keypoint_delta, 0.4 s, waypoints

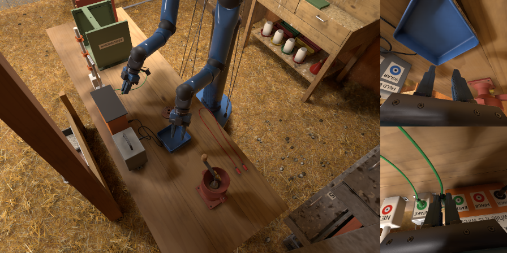R -307 1010 882, -41 87 -29, 59 0 -81, 12. L -18 1007 604, -13 87 -48, 97 0 -25, 36. Base. Camera 1102, 3 84 55, 100 -4 0

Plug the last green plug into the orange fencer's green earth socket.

R494499491505501497490501515 L500500500
